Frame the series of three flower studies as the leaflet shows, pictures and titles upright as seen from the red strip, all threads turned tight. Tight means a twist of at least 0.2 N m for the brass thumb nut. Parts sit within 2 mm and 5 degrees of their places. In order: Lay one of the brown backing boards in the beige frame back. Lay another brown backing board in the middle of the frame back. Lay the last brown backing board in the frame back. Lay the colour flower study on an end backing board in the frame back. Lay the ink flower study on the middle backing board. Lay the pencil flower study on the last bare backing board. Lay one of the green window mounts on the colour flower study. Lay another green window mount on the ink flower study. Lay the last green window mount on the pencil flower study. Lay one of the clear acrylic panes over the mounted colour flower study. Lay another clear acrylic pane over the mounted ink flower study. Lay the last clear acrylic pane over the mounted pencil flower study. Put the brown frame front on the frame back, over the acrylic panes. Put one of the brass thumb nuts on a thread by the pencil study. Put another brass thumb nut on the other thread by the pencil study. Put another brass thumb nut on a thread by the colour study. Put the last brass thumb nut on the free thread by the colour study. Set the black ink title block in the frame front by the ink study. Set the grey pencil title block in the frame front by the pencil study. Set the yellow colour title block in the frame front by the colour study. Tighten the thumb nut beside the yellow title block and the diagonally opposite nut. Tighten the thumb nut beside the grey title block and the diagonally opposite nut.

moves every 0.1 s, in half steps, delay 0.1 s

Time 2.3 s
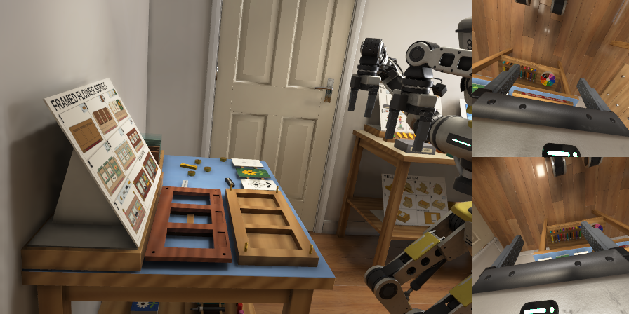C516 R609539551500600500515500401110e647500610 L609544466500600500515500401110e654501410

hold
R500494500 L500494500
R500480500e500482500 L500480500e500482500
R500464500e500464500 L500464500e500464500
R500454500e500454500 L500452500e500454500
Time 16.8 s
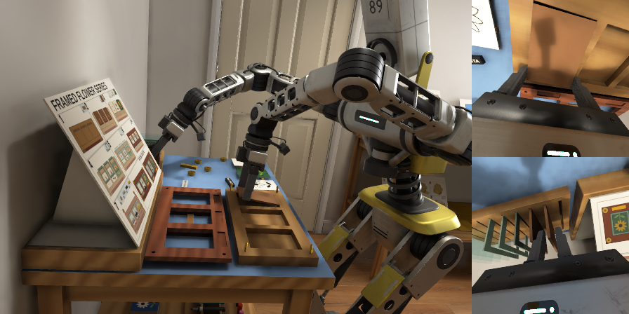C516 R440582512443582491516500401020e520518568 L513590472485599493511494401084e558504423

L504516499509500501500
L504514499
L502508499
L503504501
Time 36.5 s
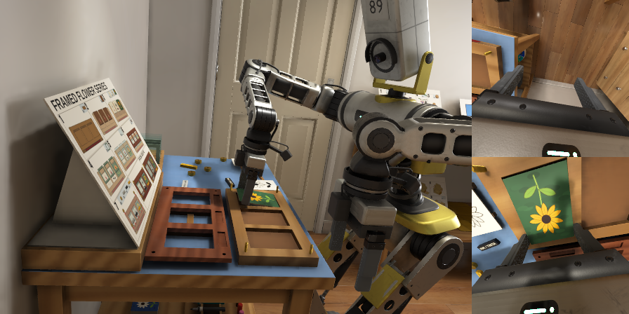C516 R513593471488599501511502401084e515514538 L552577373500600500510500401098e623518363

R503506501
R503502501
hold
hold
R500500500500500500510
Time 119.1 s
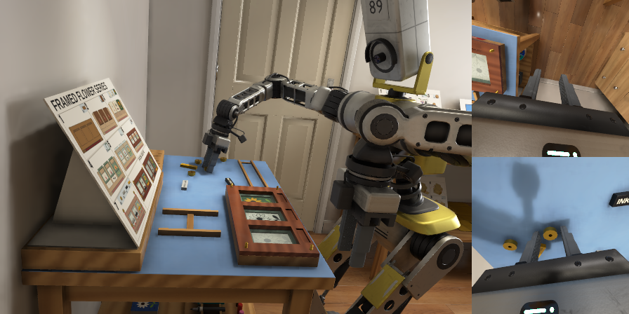C516 R483599537476597490540500408023e540526597 L552572372500600500512500401036e624517363

hold
hold
R500496500
R500474500
R499448498
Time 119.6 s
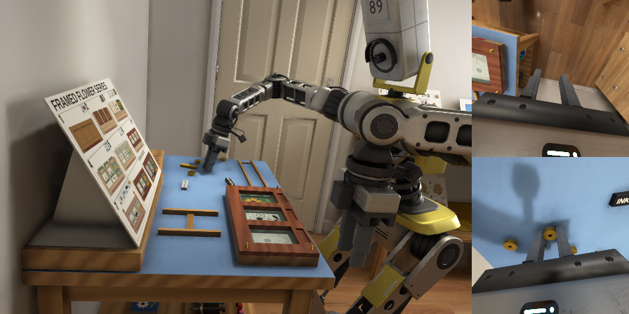C516 R483597538476597490540500408023e540526597 L552573373500600500512500401036e624517363

R505426490500498500500
R512420477500496500500
R524440449500490500500
R538468419500482500500
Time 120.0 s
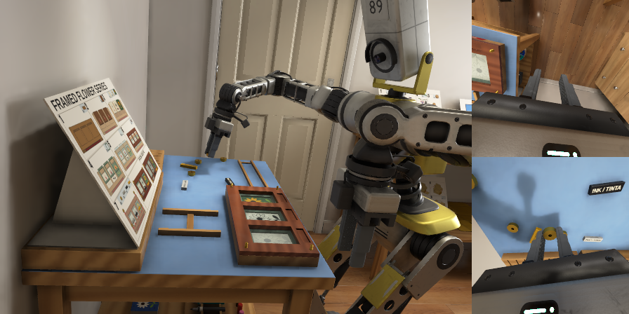C516 R484583534476596489542500409023e541524598 L552572373500600500512500401036e624517363

R545488402502478499500
R548498399499478498500
R548500399499478498500
R549498401498478501500e457472436
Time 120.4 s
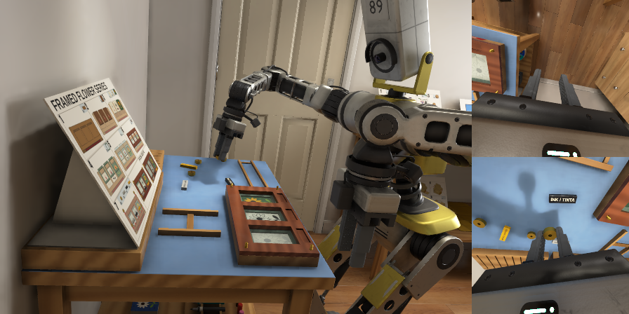C516 R494581514479597486555500417023e533519589 L552573372500600500512500401036e624517363

R548498399498478501500
R548498399500478500500
R549500401500478500500
R547500402500478500500e466482412
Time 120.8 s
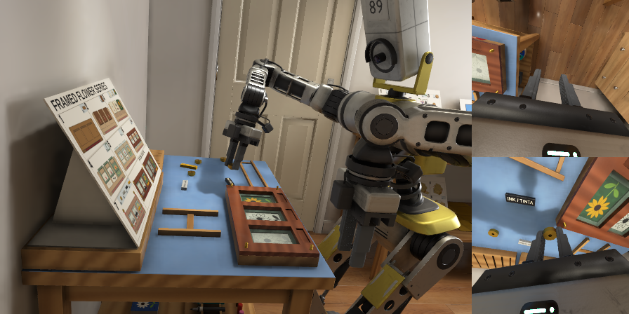C516 R504581492481597483568501427023e524514574 L552572373500600500512500401036e624517363

R547498402497478499500e474482408
R548498399497478499500
R548498399500478500500
R549498401500478500500
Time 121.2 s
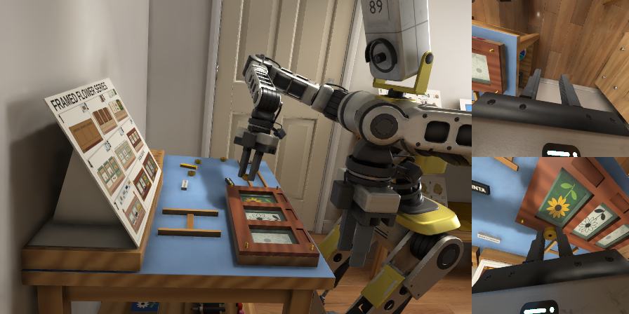C516 R515580471484597480579500439023e518510555 L552572373500600500512500401036e624517363

R549498401498478501500
R549500401498476501500e503500403
R549500401500476500500e510500403
R548498399500478500500e516506403
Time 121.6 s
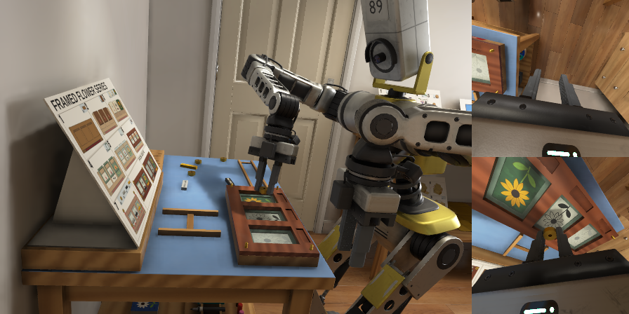C516 R527580447488597477589500455023e517510528 L552572372500600500512500401036e624517363

R549498401498480501500e521510406
R547498402498478501500e527514410
R547496402498478501500e533518410
R549500401500478500500e540522412
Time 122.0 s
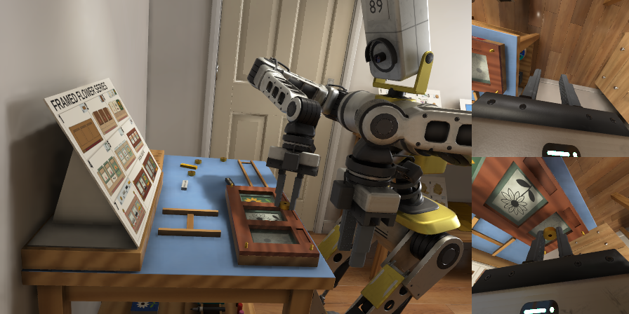C516 R536580428492597476595500468023e521512512 L552573373500600500512500401036e624517363

R548502404500478500500e547522414
R545506409498480501500
R532524434498486501500
R517538461498492501500
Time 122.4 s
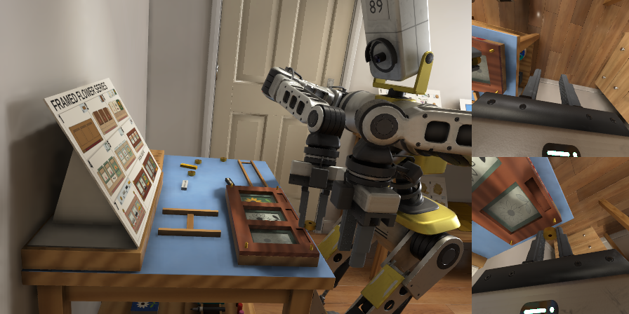C516 R546581408495597475598500483023e531517494 L552573372500600500512500401036e624517363

R504530484
hold
R499500503500500500500
hold
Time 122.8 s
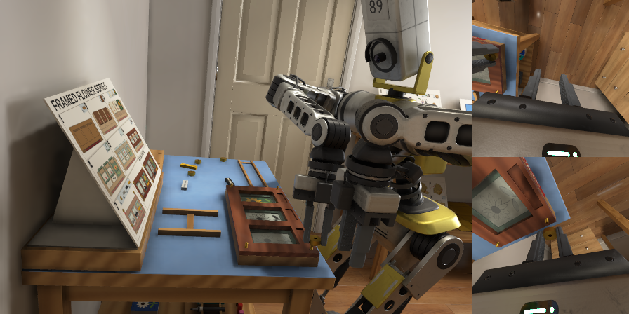C516 R547586405496596474599500485023e534522489 L552572373500600500512500401036e624517363

hold
hold
R500504513
R501508523
R501508516
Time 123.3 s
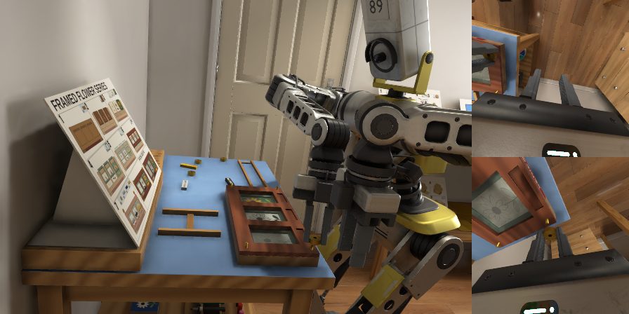C516 R547587407496597474599500485023e532521491 L552573372500600500512500401036e624517363

R502506506
R500506500
R500506500
R500506500
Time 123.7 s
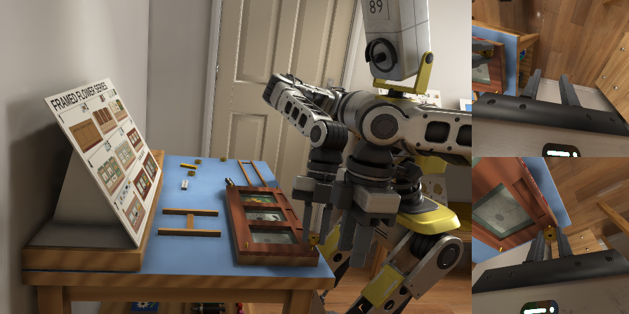C516 R547588408496597474599500485023e532522491 L552573372500600500512500401036e624517363

R500506500
R500508500
R500510500
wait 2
R500504500
R500498500
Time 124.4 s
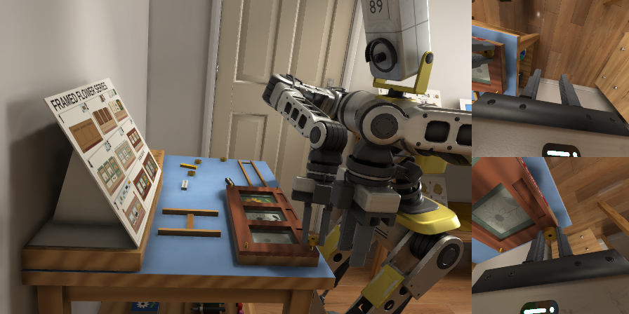C516 R547588408496596474599500485023e532522491 L552572373500600500512500401036e624517363

R500494500
R499492498
R498490488
R498488480
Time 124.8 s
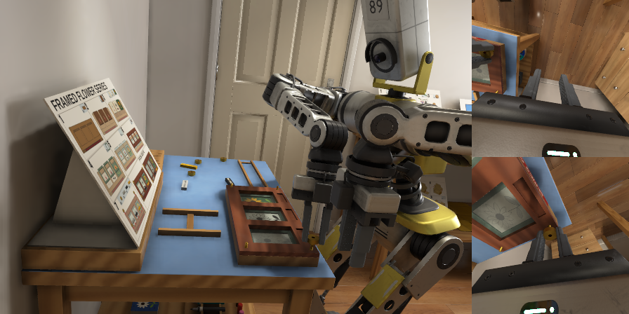C516 R547587408496597474599500485023e532521491 L552572373500600500512500401036e624517363

R499492484
hold
hold
hold
R500504513500498500500
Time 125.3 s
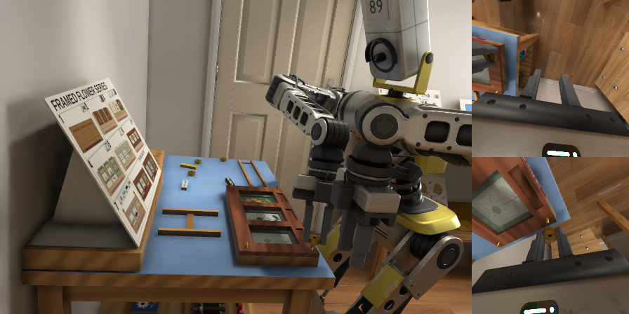C516 R547586405496597474599500485023e534522489 L552572373500600500512500401036e624517363

R502510520
R501508516
R502506506
R500504500
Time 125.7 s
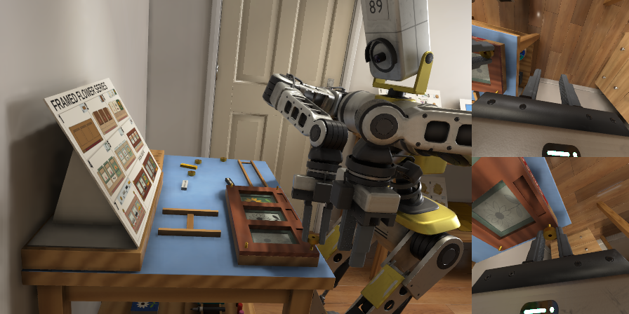C516 R547587408496597474599500486023e532521491 L552572373500600500512500401036e624517363

R500506500
R500506500
R500506500
R500506500
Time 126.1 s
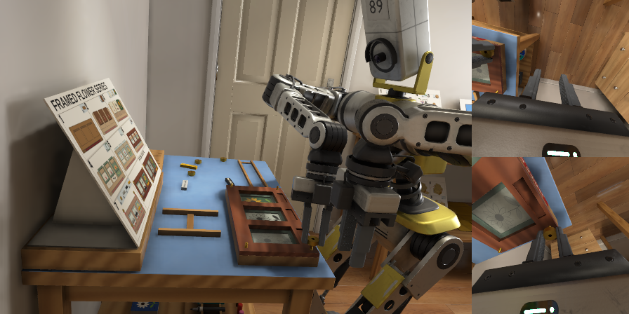C516 R547588408496597474599500486023e532522491 L552572372500600500512500401036e624517363

R500508500
hold
hold
hold
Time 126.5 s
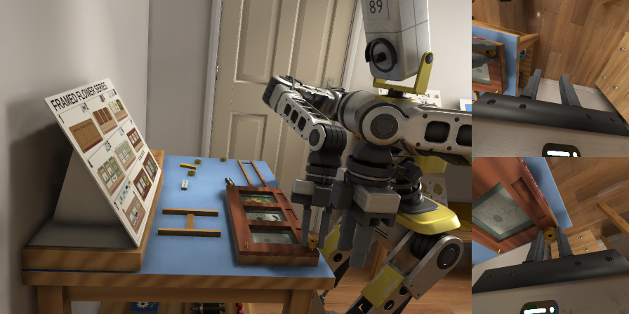C516 R547590408496597474599500486023e532523491 L552573372500600500512500401036e624517363

R500500500500500500512
hold
hold
hold
R497488505500502500500
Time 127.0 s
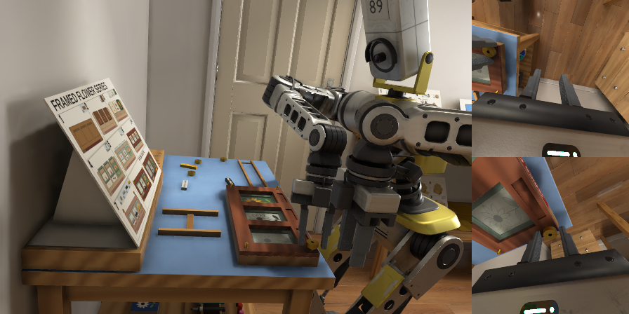C516 R547590408496597474599500486035e532523491 L552572372500600500512500401036e624517363

R495464510
R480456529500508500500
R460466559498516501500
R444484582498520501503
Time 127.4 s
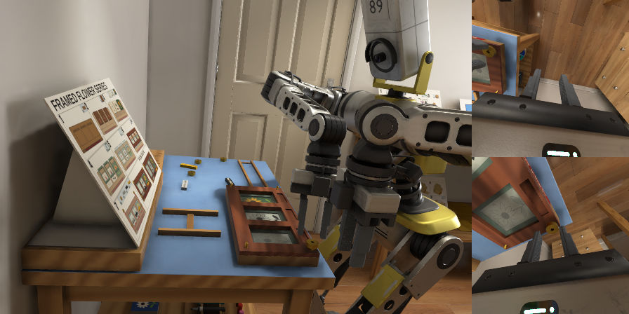C516 R545584411495597474599500483035e530519494 L552572372500600500512500401036e624517363

R440494590498522501500
R440498590500524500500e465476584
R440500590501524502500
R438500590499524503500
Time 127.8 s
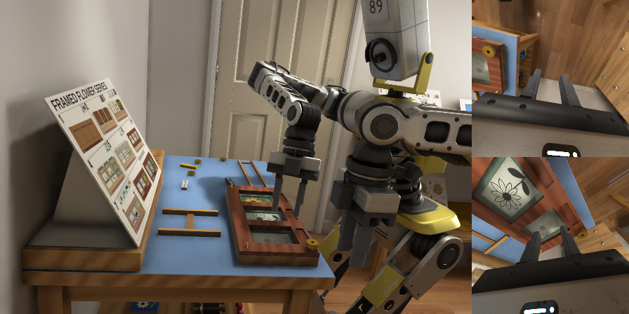C516 R531581432490596474594500465038e519512517 L552573372500600500512500401036e624517363

R438502590498522501500
R438500590500522500503
R440500590500524500500
R440500590499524503500e498494589
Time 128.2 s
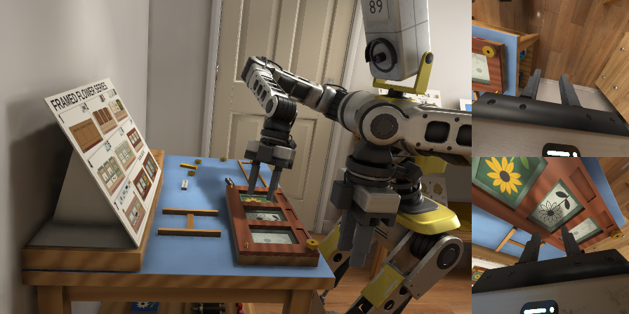C516 R518581451485596475586501450041e516512537 L552573373500600500512500401036e624517363

R440500590499524503500e504496587
R438500590501522502500e508500587
R438500590500522500500e513504582
R438500590500524500503
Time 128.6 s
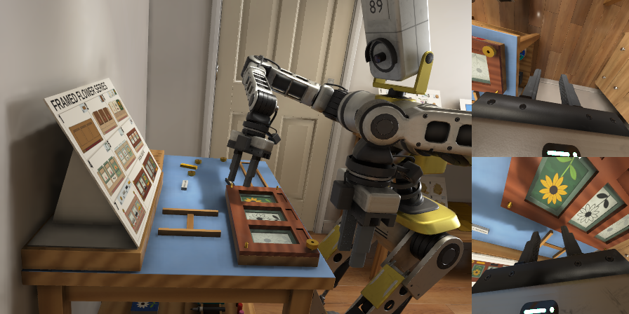C516 R507581468480595477578501437041e516511551 L552573372500600500512500401036e624517363

R440500592499524503500
R440500592499524503500
R440500590498522501500
R438500590500522500500
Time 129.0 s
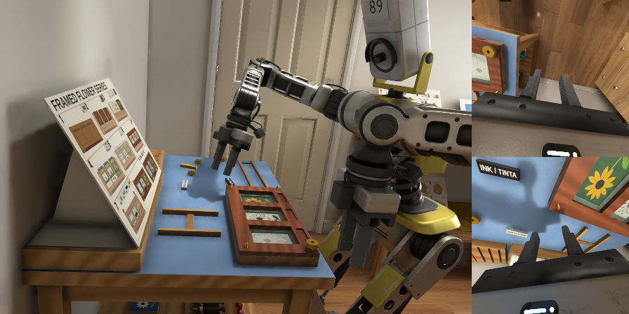C516 R494581488475595479566501425044e521514568 L552572373500600500512500401036e624517363

R439500592501524502500e527512552
R439500592499524503500e527512548
R440500590499524503500e529510547
R446510584498522501500
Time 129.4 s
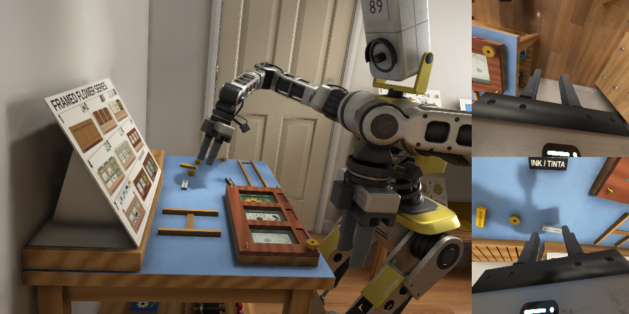C516 R479581510471594483550500413044e528518583 L552572372500600500512500401036e624517363

R454530569500518500500
R469548547501512502503
R484554522
R495542506
